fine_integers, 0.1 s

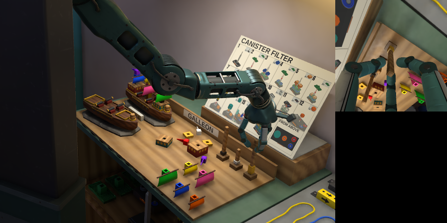R 462 -405 939, 0 0 -100, -89 45 0, 24, tips 0 -21 153, 18 10 152, -18 10 152. Base. Camera -795 -590 1705, 82 32 -48, 39 -92 6
46156,-40537,93944,16492,-26718,-24,2438,0,-2063,15270,1776,1026,15188,-1761,1017,15205,0,0,0

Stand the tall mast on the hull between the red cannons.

46167,-40565,93310,16491,-26728,16,2367,0,-2032,15251,1788,979,15192,-1730,1045,15209,-24,0,-4
